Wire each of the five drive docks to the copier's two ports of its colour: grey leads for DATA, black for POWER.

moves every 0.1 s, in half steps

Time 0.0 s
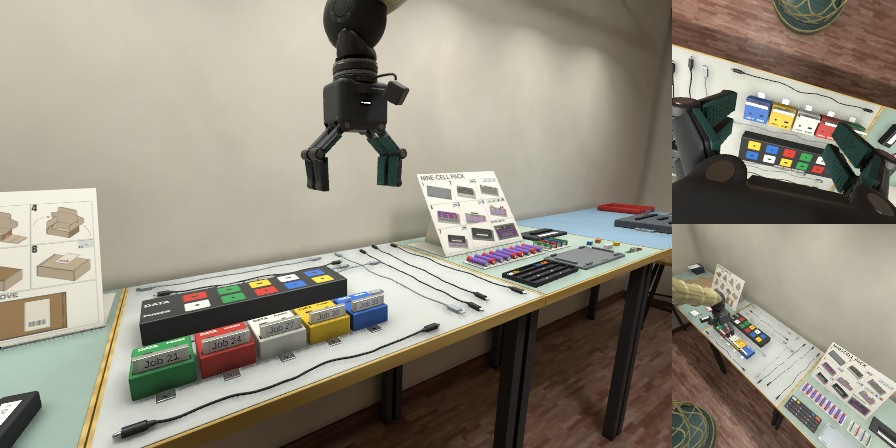C511 R507510370500600500412500453112e593383322

hold
B503500505
B512500518
B524501534
R493504504 B534501549
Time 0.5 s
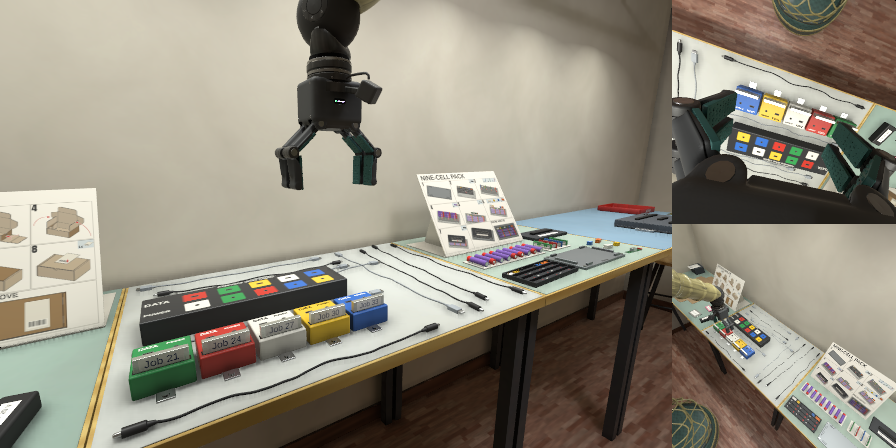C511 R494509370499600500415500447112e585383327

R492504502 B541502559
R496500497 B546503567
B547503567
B544503562
B538502553
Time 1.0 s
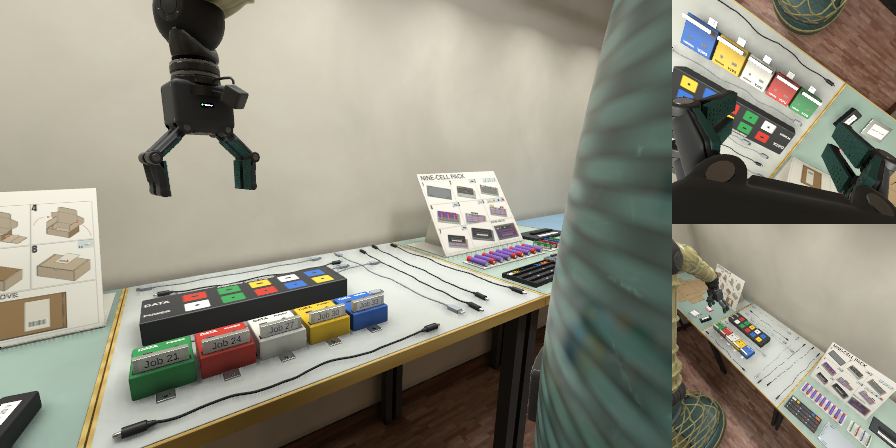C511 R448510365500600500430500428112e548383344

B529501540
B518501524
R506496499
R507496501
hold
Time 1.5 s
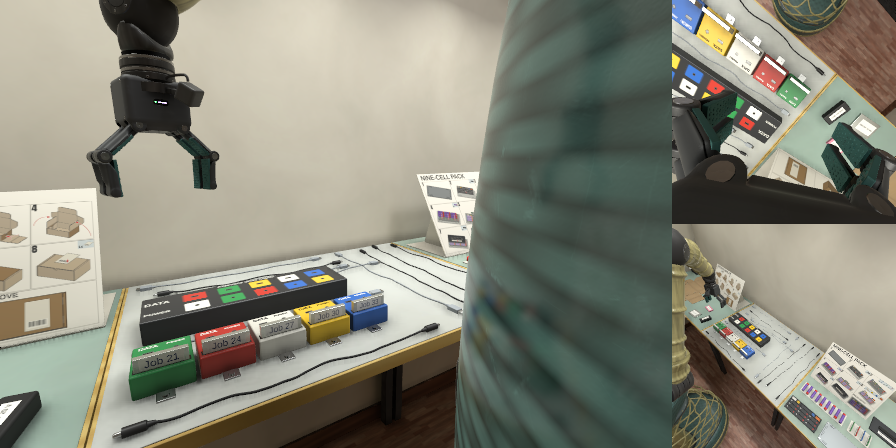C511 R438509363500600500435500424112e535383349

hold
hold
hold
hold
R500498500
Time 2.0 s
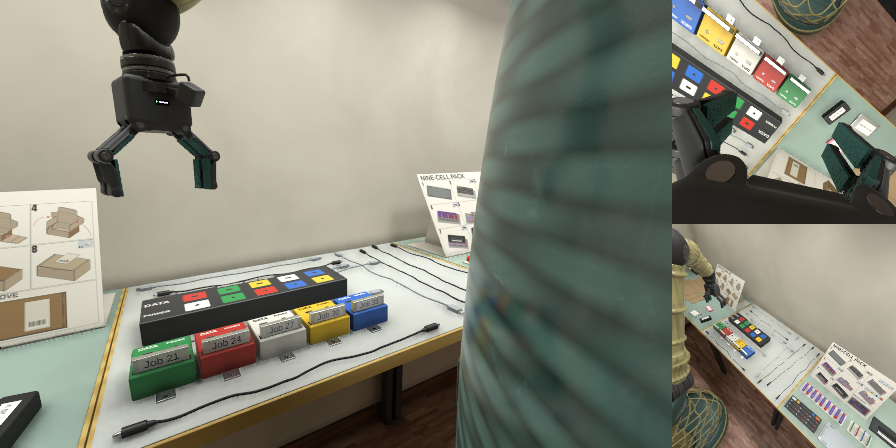C511 R438509363500600500435500424112e536383349

R500492500e500492500
R500482500e500480500
R500470500e498470501
R499460498e500462500
R499452498e504456498
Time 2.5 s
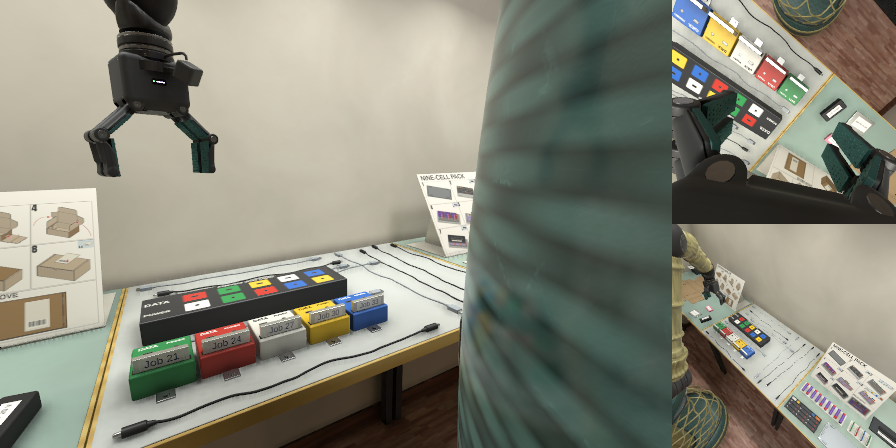C511 R438502363500600500435500424112e536377349

R500446500e505454497
R502452499e502456499
R500458500e500458500
R500460500e500460500
R499460498e500460500
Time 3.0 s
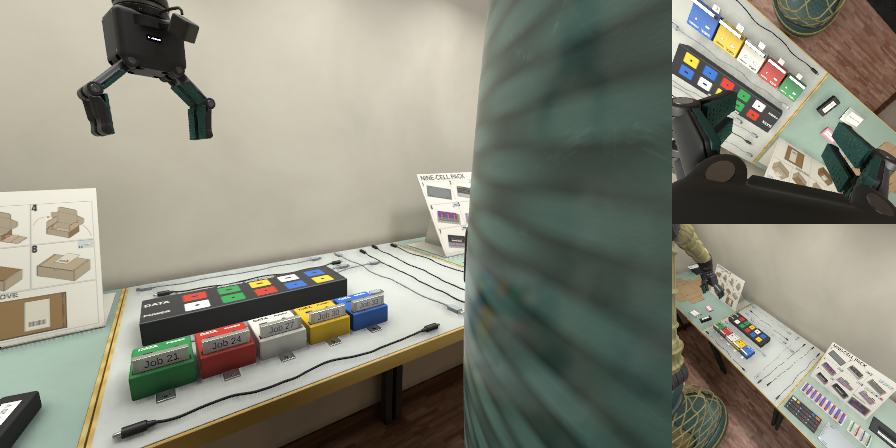C511 R438489363500600500435500424112e536366348

R501458497e500460500
R500460500e498460501
R500460500e498460501
R500458500e500458500
R500456500e500458500
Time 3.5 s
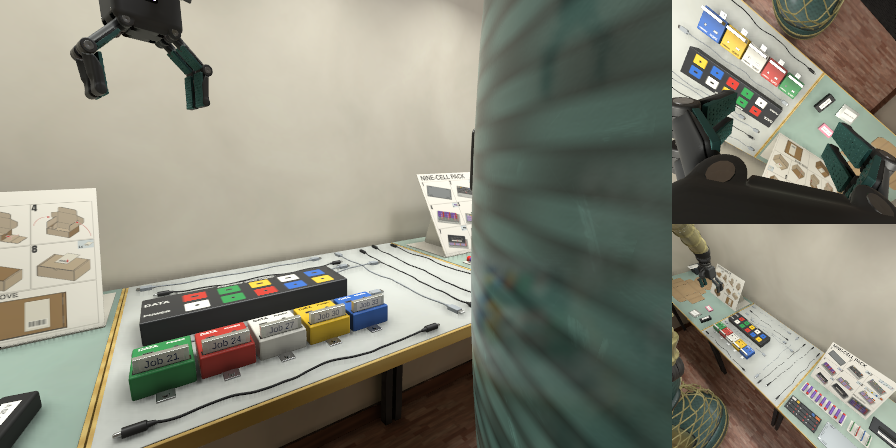C511 R438479363500600500435500424112e536354348

R500458500e500458500
R500460500e498458501
R499460498e498458501
R499460498e500458500
R500458500e500458500
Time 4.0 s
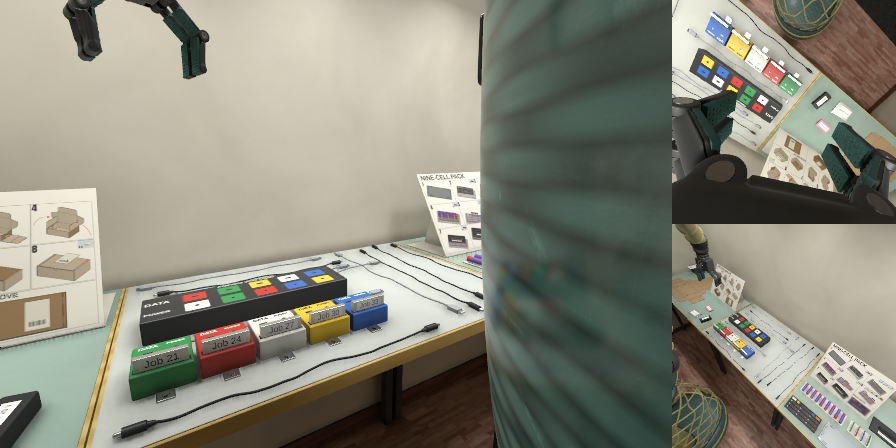C511 R438467363500600500435500424112e536343348

R500458500e500458500
R500462500e498460501
R500470500e494462501
R500480500e494472501
hold
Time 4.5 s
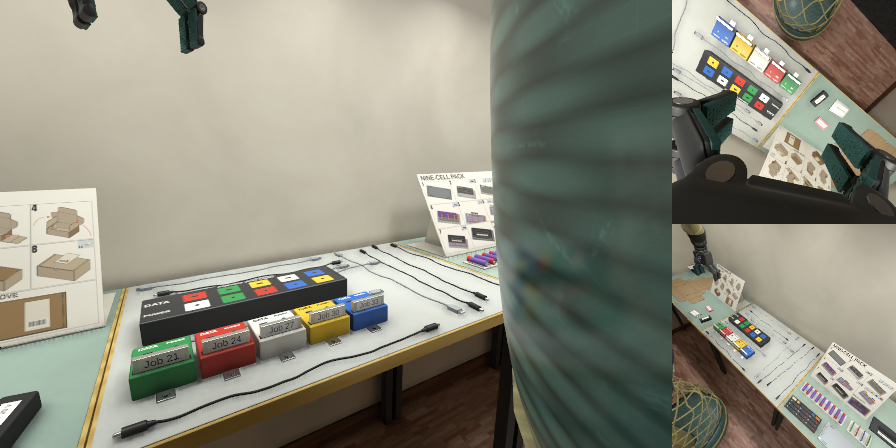C511 R438459363500600500435500424112e535333349

hold
hold
hold
R501498497
R502500499500500500460
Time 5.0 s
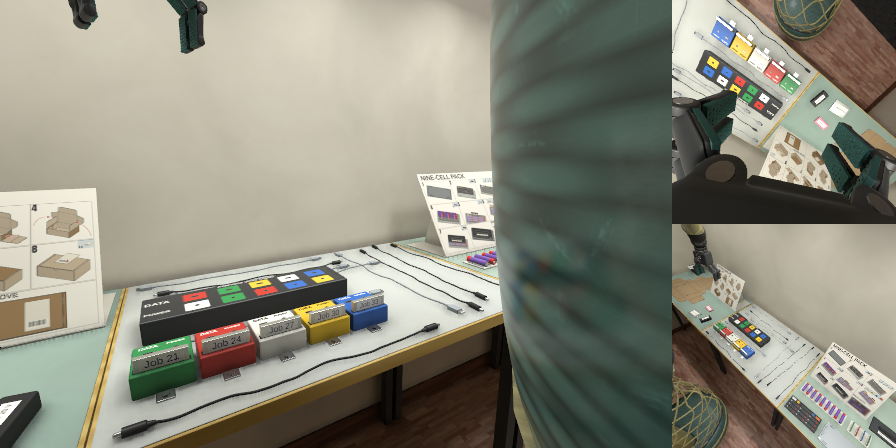C511 R438459363500600500435500424112e535333349

R511504508500500500460
R527512520500500500460
R550532534499500498500
R570554549498500496500
R580570559494500494460
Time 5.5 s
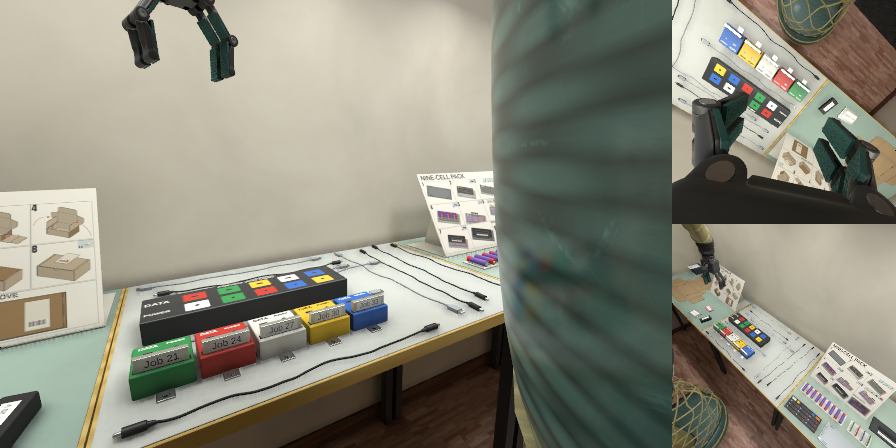C511 R448466370501600499435500424094e539333354

R583578562493500490460e517522568
R584582563492500489460e511530576
R583582562491500487474e506534574
R583582560490500485500e502540574
R583584560490498485500e498546576
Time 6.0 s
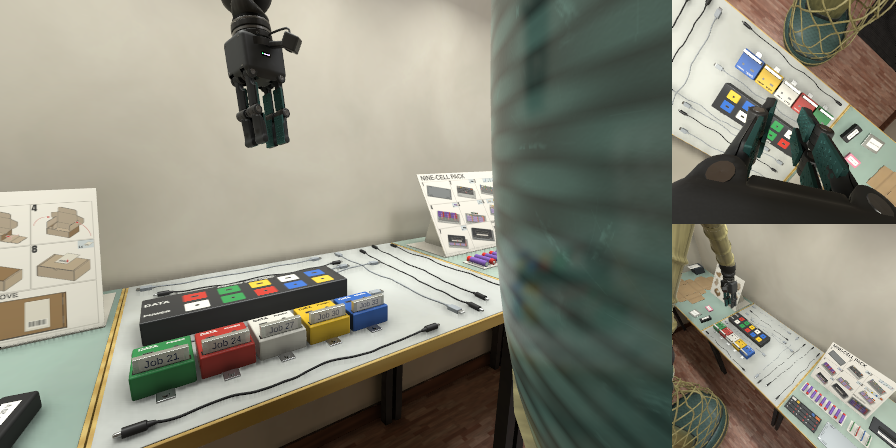C511 R471488386511599490435499424030e542342374

R581586561490494485500e496550577
R581588561489486483500
R579588562489474483500
R579588562490466481500
R577588563491456480500
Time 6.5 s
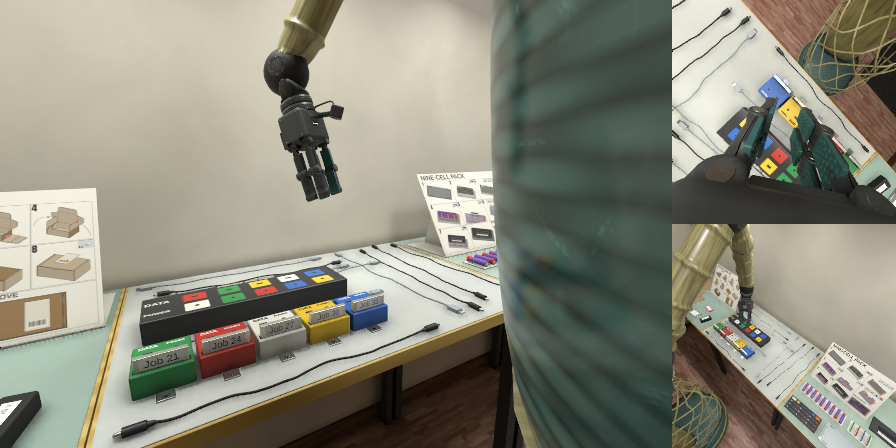C511 R493513403528594482449499414030e540358395

R577590563493448479500e461570551
R574592565496440480500
R571594564497434479500
R565598558499430478500
R558600553503428480500e396574493
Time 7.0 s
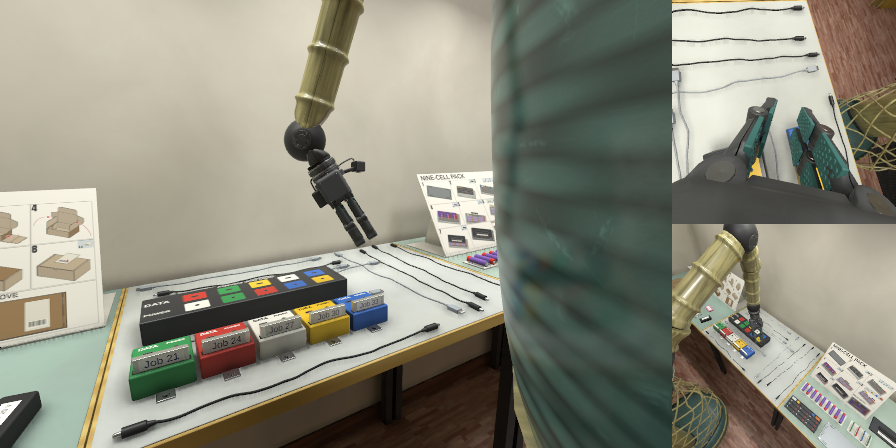C511 R515541421553585503508499400030e525377405

R549604544507430483500e385580481
R537604535506440485500
R520594521504458491500
R505576509504476495500
R498550501504488500500
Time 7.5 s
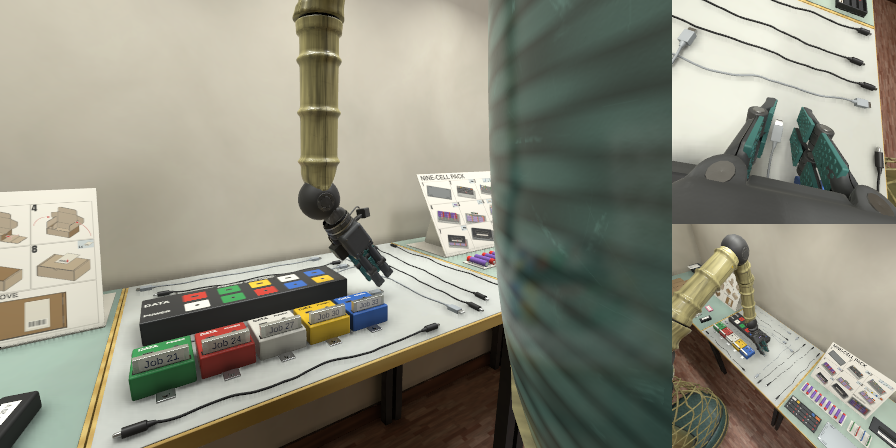C511 R523566428555579527546499411030e500399401

R498528496
R499512498
Re505504504
hold
hold
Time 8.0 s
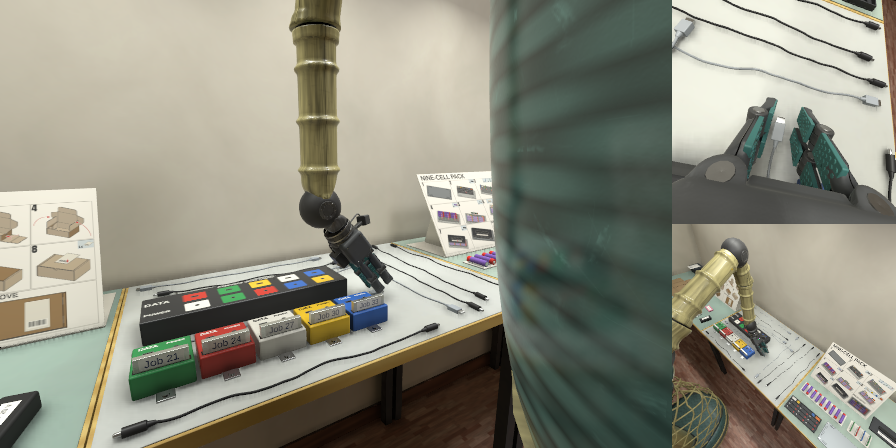C511 R523568428554579528547500412030e497403400

hold
hold
hold
R498498501
hold
hold
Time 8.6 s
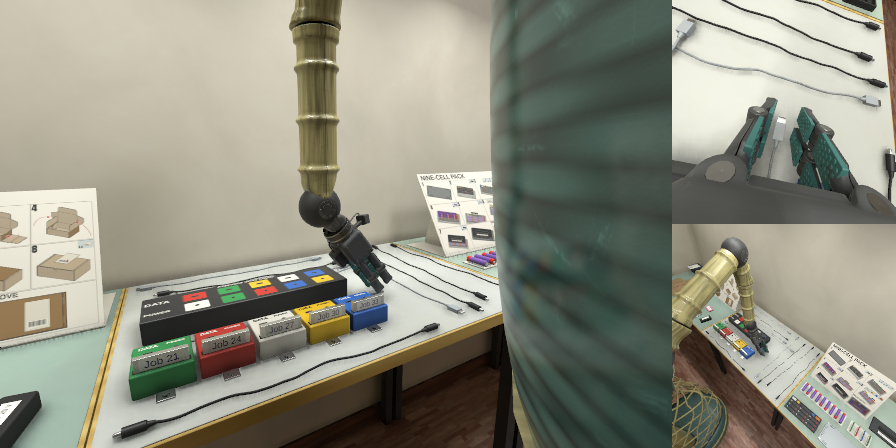C511 R522568428554579529547500412030e497403400

R499500498
hold
R500502500500498500495
R503504501500496500500
R503508501500496500500
R503510501
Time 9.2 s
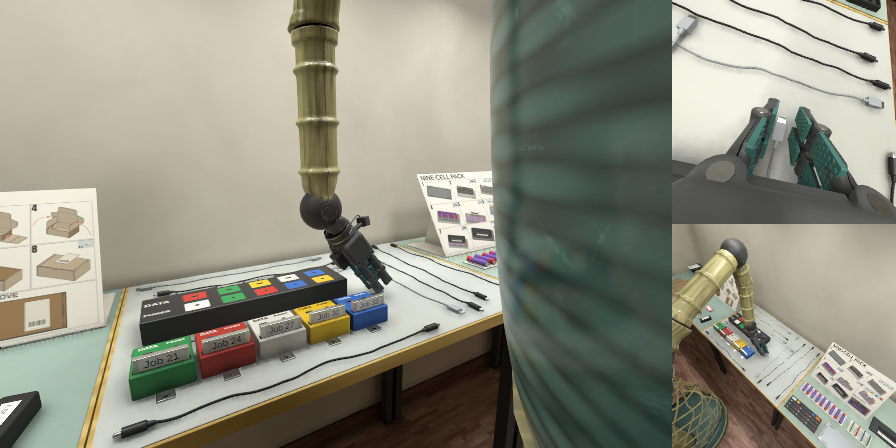C511 R523569428554579530549500413025e496404399

R501510502
R500510500
R500510500
R500510500
R500500500
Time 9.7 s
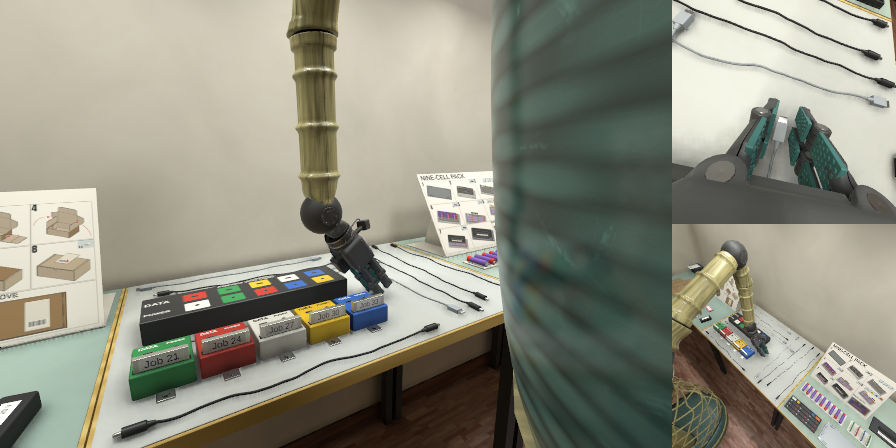C511 R523571428554579530549500413025e495406400

hold
hold
hold
hold
hold
R500500500500500500475
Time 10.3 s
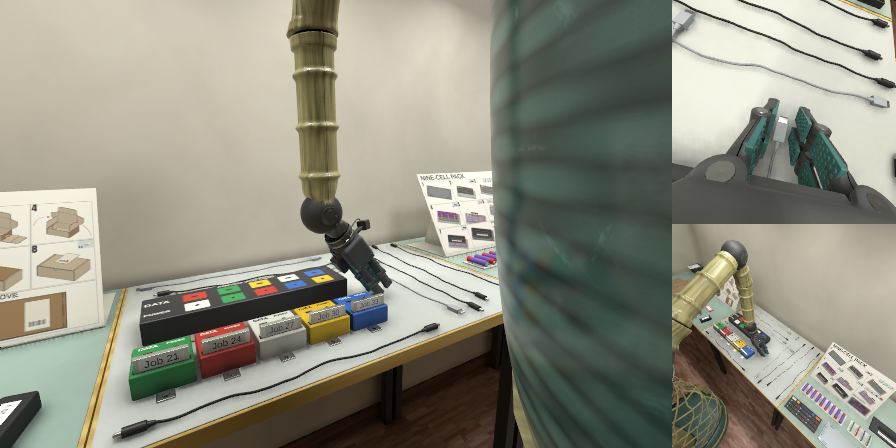C511 R523571428554579530549500413025e495406400

hold
hold
hold
R500498500
R500492500
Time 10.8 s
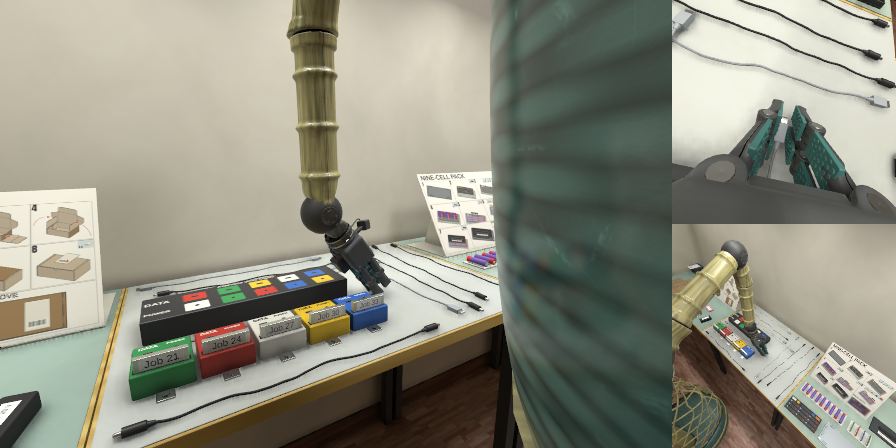C511 R523571428554579530549500413015e495406400

R499482498
R499464498
R500450500
R500460500
hold
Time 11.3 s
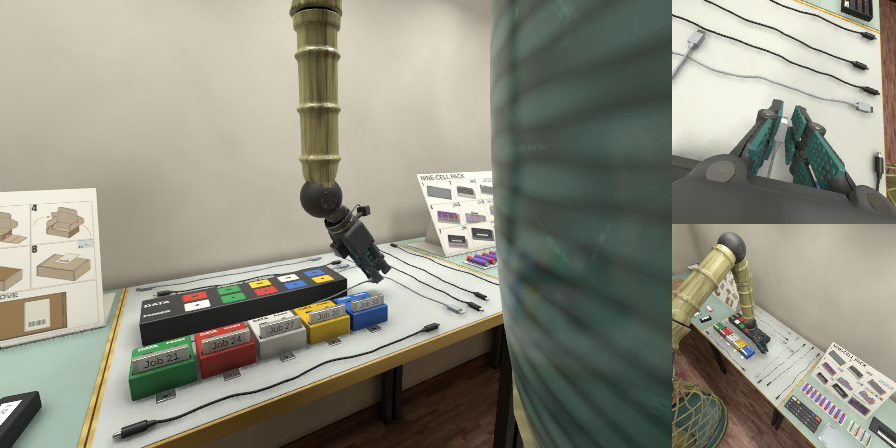C511 R523563428553579530549500413015e498398398

R500500500501500497500
hold
hold
R504480498
R509468500e522468502
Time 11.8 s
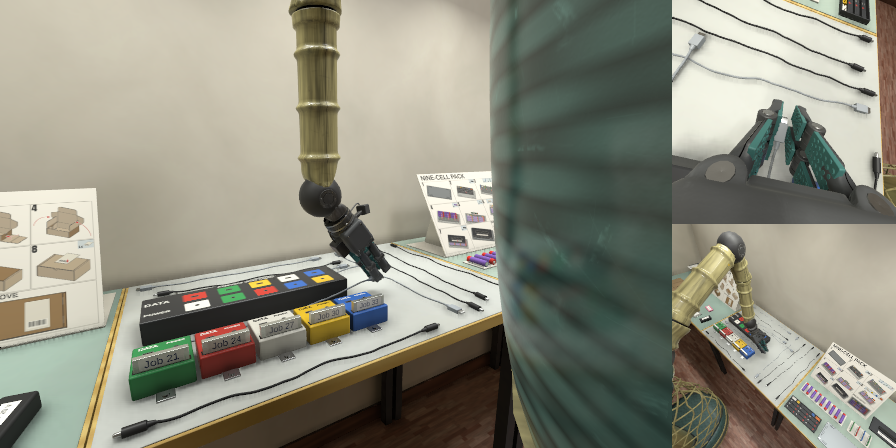C511 R523561428554578530549500413015e498397397

R535478506500504500500e526478511
R559506511500506500500e516504516
R546540509e493538517
R520564503e476562515
R504556500
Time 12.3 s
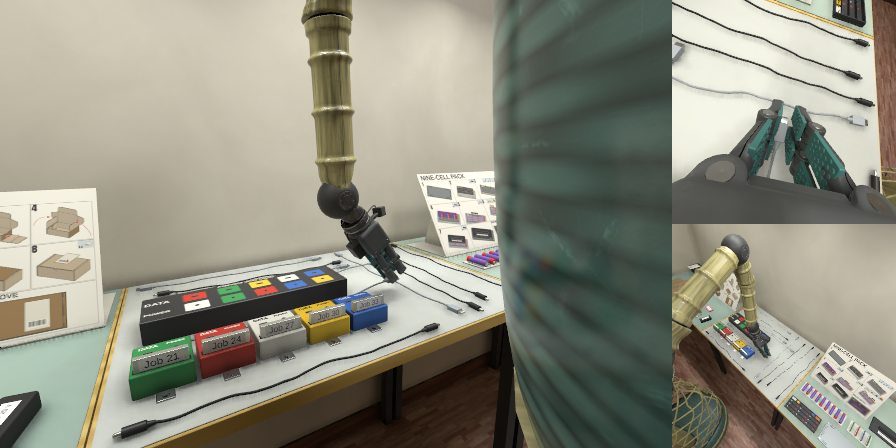C511 R532566430555579528546500411015e499401401

R499534498
R499512498
hold
R500500500
hold
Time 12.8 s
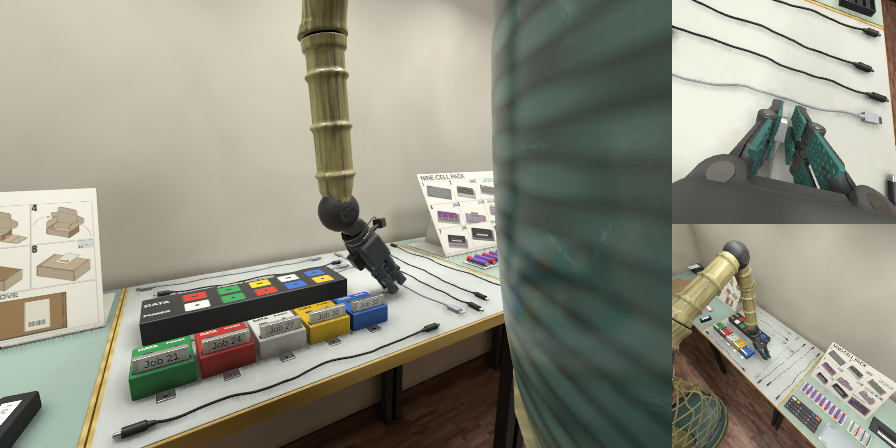C511 R533571430555579529546500411015e497406401

R500500500500500500510
R500498500500500500509
hold
hold
R499500498
